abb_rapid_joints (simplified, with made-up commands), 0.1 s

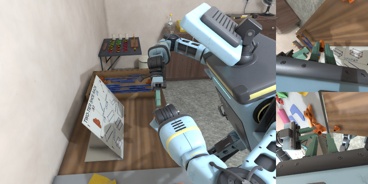R joints 126 50 -96 123 -68 45 -114, 423 -55 243, 1 71 -71, -1 -71 -71, 26. L joints 123 43 -98 120 -74 41 25, 421 19 212, -1 -71 -70, 71 49 -50, 15. Torso joints 396. Base. Camera 522 628 770, -1 -83 -55, -100 3 -3
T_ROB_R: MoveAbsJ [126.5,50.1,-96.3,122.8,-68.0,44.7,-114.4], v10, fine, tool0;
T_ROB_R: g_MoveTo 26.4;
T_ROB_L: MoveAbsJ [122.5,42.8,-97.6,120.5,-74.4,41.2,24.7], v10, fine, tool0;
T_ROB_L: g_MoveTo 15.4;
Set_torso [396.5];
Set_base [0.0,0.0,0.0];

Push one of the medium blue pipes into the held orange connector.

T_ROB_R: MoveAbsJ [126.4,50.3,-96.3,122.8,-67.9,44.7,-114.6], v150, fine, tool0;
T_ROB_L: MoveAbsJ [122.6,42.6,-97.6,120.4,-74.4,41.2,24.8], v150, fine, tool0;
T_ROB_L: g_MoveTo 0.4;
Set_base [11.1,-18.6,0.0];
